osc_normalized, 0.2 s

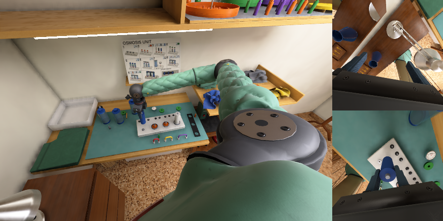R 668 -328 171, 1 0 -100, 60 -80 0, 38. L 469 495 514, 0 0 -100, 0 -100 0, 110. Base. Head -43 46. Camera 119 -54 835, 50 -47 -73, -68 -73 0

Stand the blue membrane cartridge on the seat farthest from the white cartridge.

[-0.219, -0.176, 0.067, -0.011, 0.003, 0.110, 0.41, 0.002, 0.000, 0.000, 0.000, 0.000, 0.000, -1.00, 0.000, 0.000, 0.000, 0.000, 0.000]
